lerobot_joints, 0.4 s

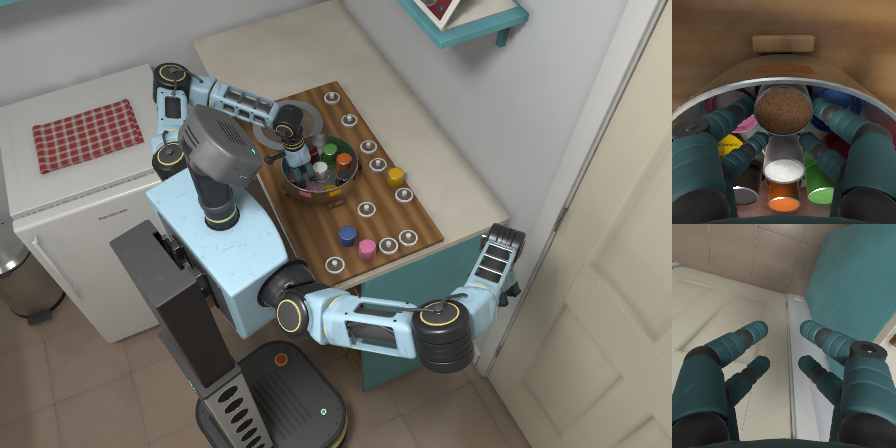R joints -36 121 22 101 -70 63 113, 482 -379 149, 10 0 -99, 0 100 0, 26, tips 19 -21 131, 19 21 131, -19 21 131, -19 -21 131. L joints 97 68 -114 122 -101 71 129, 409 257 57, 8 -2 -100, 28 96 0, 42, tips 19 28 131, 19 -29 131, -19 -23 131, -19 23 130. Torso joints 752. Base. Camera -180 -681 1337, 35 47 -81, 77 -64 -4
{"right_j1.pos": -35.7, "right_j2.pos": 121.5, "right_j3.pos": 22.0, "right_j4.pos": 101.1, "right_j5.pos": -69.8, "right_j6.pos": 63.4, "right_j7.pos": 113.3, "right_grip.pos": 24, "right_thumb_x.pos": 18.6, "right_thumb_y.pos": -21.1, "right_thumb_z.pos": 130.9, "right_index_x.pos": 18.6, "right_index_y.pos": 21.4, "right_index_z.pos": 131.0, "right_middle_x.pos": -18.6, "right_middle_y.pos": 21.4, "right_middle_z.pos": 131.0, "right_ring_x.pos": -18.6, "right_ring_y.pos": -21.5, "right_ring_z.pos": 131.0, "left_j1.pos": 96.9, "left_j2.pos": 68.5, "left_j3.pos": -113.6, "left_j4.pos": 122.2, "left_j5.pos": -100.5, "left_j6.pos": 70.6, "left_j7.pos": 129.1, "left_grip.pos": 37, "left_thumb_x.pos": 18.6, "left_thumb_y.pos": 28.3, "left_thumb_z.pos": 131.4, "left_index_x.pos": 18.6, "left_index_y.pos": -29.5, "left_index_z.pos": 131.3, "left_middle_x.pos": -18.6, "left_middle_y.pos": -22.6, "left_middle_z.pos": 130.5, "left_ring_x.pos": -18.6, "left_ring_y.pos": 22.7, "left_ring_z.pos": 130.4, "t1.pos": 752.0, "forward.pos": 0.0, "left.pos": 0.0, "turn_left.pos": 0.0}

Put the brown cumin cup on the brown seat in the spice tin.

{"right_j1.pos": -35.8, "right_j2.pos": 121.5, "right_j3.pos": 22.0, "right_j4.pos": 101.1, "right_j5.pos": -69.8, "right_j6.pos": 63.4, "right_j7.pos": 113.3, "right_grip.pos": 23, "right_thumb_x.pos": 18.6, "right_thumb_y.pos": -21.2, "right_thumb_z.pos": 130.3, "right_index_x.pos": 18.6, "right_index_y.pos": 21.4, "right_index_z.pos": 130.5, "right_middle_x.pos": -18.6, "right_middle_y.pos": 21.4, "right_middle_z.pos": 130.5, "right_ring_x.pos": -18.6, "right_ring_y.pos": -21.4, "right_ring_z.pos": 130.5, "left_j1.pos": 96.7, "left_j2.pos": 68.3, "left_j3.pos": -113.7, "left_j4.pos": 122.0, "left_j5.pos": -100.7, "left_j6.pos": 70.3, "left_j7.pos": 129.1, "left_grip.pos": 37, "left_thumb_x.pos": 18.6, "left_thumb_y.pos": 29.3, "left_thumb_z.pos": 131.4, "left_index_x.pos": 18.6, "left_index_y.pos": -30.5, "left_index_z.pos": 131.3, "left_middle_x.pos": -18.6, "left_middle_y.pos": -23.6, "left_middle_z.pos": 130.5, "left_ring_x.pos": -18.6, "left_ring_y.pos": 23.6, "left_ring_z.pos": 130.4, "t1.pos": 752.0, "forward.pos": 0.0, "left.pos": -0.2, "turn_left.pos": 0.0}
